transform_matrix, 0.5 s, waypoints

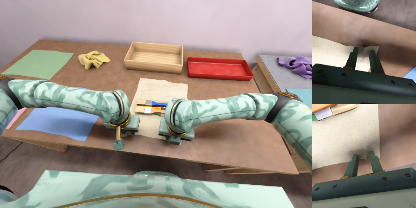R 303 -55 20, 0 0 -100, -14 -99 0, 30. L 318 129 21, 0 0 -100, 4 100 0, 29. Base. Camera 169 4 480, 54 3 -84, 6 -100 0
right matrix: 0.991 -0.135 0.003 0.303 -0.135 -0.991 -0.004 -0.055 0.004 0.004 -1.000 0.020; gripper: 0.030
left matrix: -0.999 0.039 0.004 0.318 0.039 0.999 0.003 0.129 -0.004 0.004 -1.000 0.021; gripper: 0.029
base: 0.000 0.000 0.000

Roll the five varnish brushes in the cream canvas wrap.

right matrix: 0.991 -0.134 0.005 0.303 -0.134 -0.991 -0.003 -0.055 0.005 0.002 -1.000 0.011; gripper: 0.024
left matrix: -0.999 0.039 0.004 0.317 0.039 0.999 0.003 0.129 -0.004 0.003 -1.000 0.012; gripper: 0.023
